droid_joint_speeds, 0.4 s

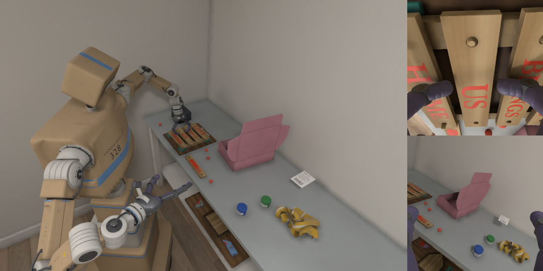R joints 6 55 34 129 -59 27 152, 371 -261 415, 51 86 -7, 83 -46 33, 126, tips 0 -74 146, 0 74 147. L joints 81 86 -110 93 -47 13 -46, 308 504 37, 21 -28 -94, 81 59 1, 46, tips 0 31 130, 0 -31 131. Torso joints 528. Base. Camera 489 -800 1030, -2 79 -61, 100 5 3

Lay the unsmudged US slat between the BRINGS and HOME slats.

[0.00, 0.00, 0.00, 0.00, 0.00, 0.00, 0.00, 0.00, 0.000, 0.000, 0.000, 0.000, 0.000, 0.000, 0.00, 0.01, 0.00, 0.00, 0.00, 0.00, -0.01, 0.61, 0.000, -0.002, 0.002, 0.000, 0.003, 0.002, 0.000, 0.000, 0.000, 0.000]
